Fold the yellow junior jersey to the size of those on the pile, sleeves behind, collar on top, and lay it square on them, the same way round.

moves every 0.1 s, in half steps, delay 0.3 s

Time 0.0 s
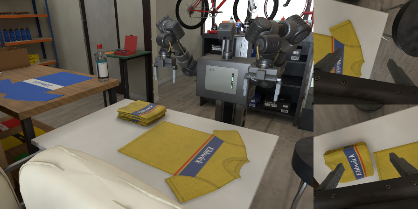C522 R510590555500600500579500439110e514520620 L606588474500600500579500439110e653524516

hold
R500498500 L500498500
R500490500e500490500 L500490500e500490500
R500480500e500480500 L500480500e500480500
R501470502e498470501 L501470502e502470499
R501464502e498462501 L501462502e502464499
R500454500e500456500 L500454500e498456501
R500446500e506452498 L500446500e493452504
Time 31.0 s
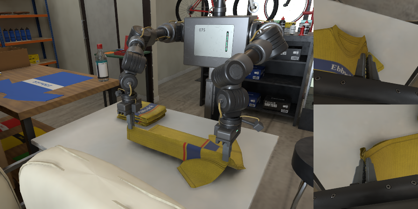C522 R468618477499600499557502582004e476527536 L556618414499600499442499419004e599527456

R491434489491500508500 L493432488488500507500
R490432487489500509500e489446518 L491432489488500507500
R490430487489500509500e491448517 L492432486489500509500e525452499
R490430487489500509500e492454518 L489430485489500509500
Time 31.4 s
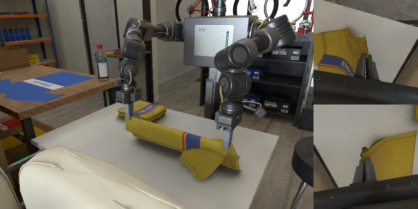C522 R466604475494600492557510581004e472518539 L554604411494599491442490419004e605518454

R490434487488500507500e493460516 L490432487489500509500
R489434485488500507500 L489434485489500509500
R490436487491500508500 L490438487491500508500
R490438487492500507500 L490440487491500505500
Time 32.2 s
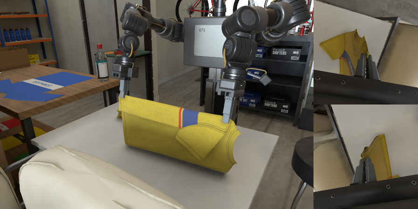C522 R463578469484596478555527579004e471502545 L550578406484596478444473422004e612503456

R493450488494500506500 L493450488493498504500
R493450488494500506500 L491452489493500504500
R491454489495500503500 L491454489493500504500
R492456491495500503500 L493454488495500503500
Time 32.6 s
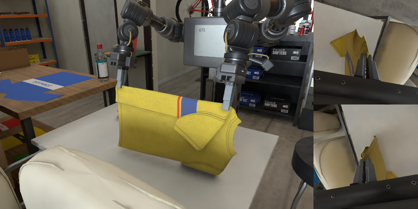C522 R461568467482595474554532578004e473497546 L549568404482595474445468423004e612498457

R492458491495500503500 L494458490495500503500
R492460491496500505500 L492460491495500503500
R492462491496500505500 L492462491496500505500
R494464490 L494464490496500505500
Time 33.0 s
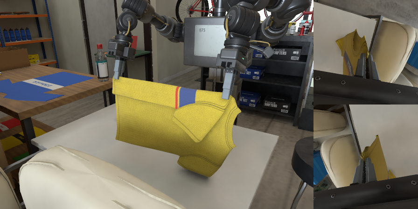C522 R460559465480593471554536576004e475492546 L547559401480593471446464424004e611494459

R492466491497502502500 L494466490
R495468491497502502500 L493468492497500502500
R494472494497500502500 L493470492497500502500
R494474494497500502500 L494474494497500502500
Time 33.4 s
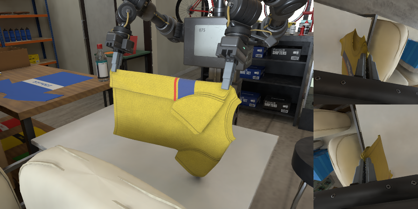C522 R458551463478592468553539576004e478490545 L546552400477592468447461425004e609491461

R494476494497500502500 L496476493497500502500
R496478493 L497480495
R498486497 L498486497
L499494498
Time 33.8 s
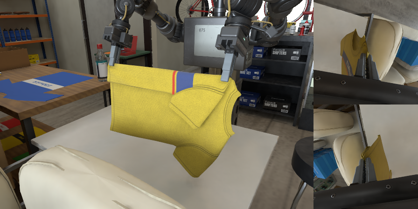C522 R457546461476591466553541574004e480488545 L545546398476591466447459426004e607489463

hold
hold
R500500500
hold
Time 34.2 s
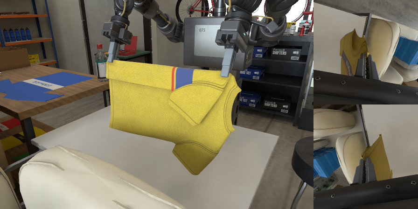C522 R457544461476591466553542574004e481487545 L544544397476591466447458426004e605489464

hold
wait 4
R498506492497500502500 L498506492497500502500
R496512484494500506500 L496512484493500504500
R493518479494500506500 L494518478491500505500
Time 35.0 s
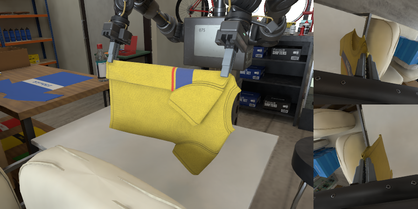C522 R457544460476591466553542574004e481487545 L544544397476591466447458426004e605489464

R494518478493500504500 L494518478492500507500
R495520480491500505500 L495520480494500506500e515510489
R497520483491500505500 L496520481494500506500
R498520488493500504500 L497520486491500505500
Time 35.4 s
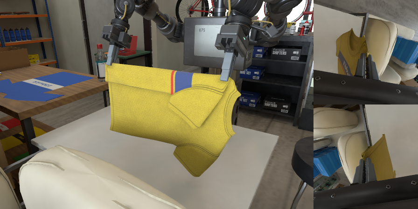C522 R455547456473588462551547572004e481490544 L543547393472588461449453428004e608491461

R499520489494500506500e492506502 L500520488491498505500
R500520493 L500518493
R502516496497500502500 L502518496
R504516507 L506516506
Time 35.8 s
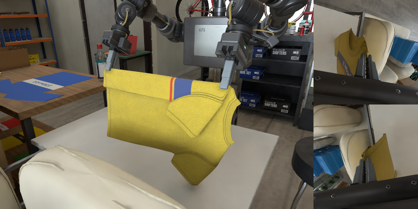C522 R455551454470586458550551570004e478492544 L543551391470585457450448430004e611493459

R509514516500500500500 L509512516
R518510527502500499500 L518508527
R525508536503500498500 L527508535502500499500
R529508543 L533510541503502498500
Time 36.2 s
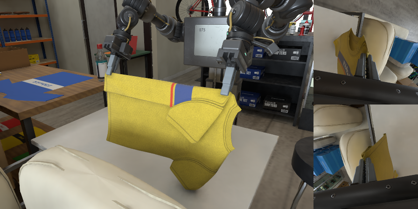C522 R456555454470585457549553569004e476493545 L544555391470585457451448430004e614495458

R532512544503500498500 L532512544503500498500
R529514543 L528514541503500498500
R526518541503500498500 L527516540503500498500
R526518538503500498500 L529520539503500498500
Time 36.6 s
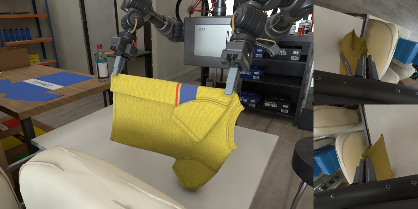C522 R462557462471586458550551570004e471491550 L549557399471586458450449430004e624494456

R526520538503500498500e487496517 L527520540503500498500e532498500
R529522539503500498500e487496517 L526522538503500498500e530498499
R527524540503500498500e486500515 L526524538
R525524539e486504512 L526526538502500499500
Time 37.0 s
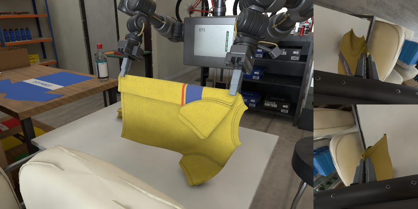C522 R467561470472587460550549571004e467491554 L555561407472587460450451429004e631494455

R525526536e488504511 L525526536502500499500
R523526533502500499500 L524526534
R522528531 L525528532502500499500
R521528532503500498500 L521530529
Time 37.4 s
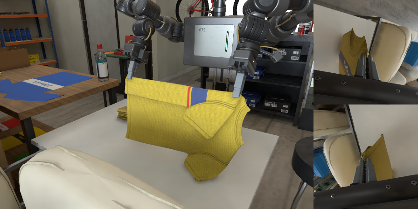C522 R473566478472588461551548572004e465491557 L560566415472588461449452428004e638495454

R520530530 L521530529502500499500
R519530529 L519528529502500499500
R519528526e498498504 L519526526
R518526524e504488502 L517528522
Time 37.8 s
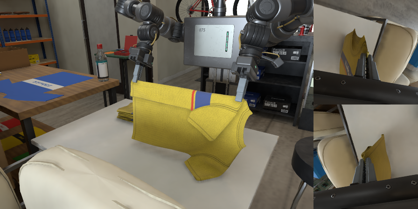C522 R477572484473589463551546573004e463493557 L565572421473588462449453428004e642498454

R516526523e504492500 L516528523
R515526522502500499500 L515526522
R513524518 L513524518502500499500
R510522517 L512522516
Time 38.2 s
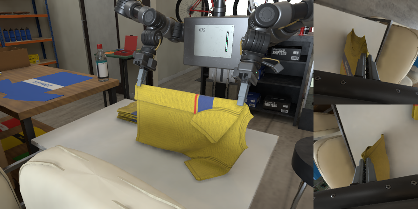C522 R480577489473589463551546573004e463493557 L568577425473589462449454427004e645501453

R509520516 L510518513
R506512510 L508512509
hold
hold
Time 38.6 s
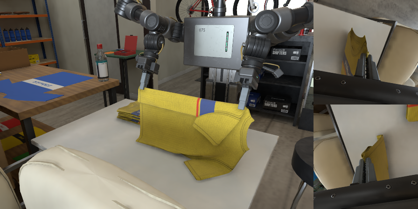C522 R483582492474589463551545573004e462495557 L570582429474589463449455427004e647503452

hold
hold
hold
L500498500
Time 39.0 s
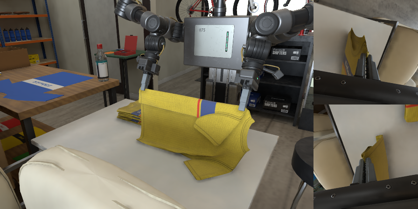C522 R483582492474589463551545573004e462495557 L571582429474589463449455427004e647503452

hold
hold
hold
hold
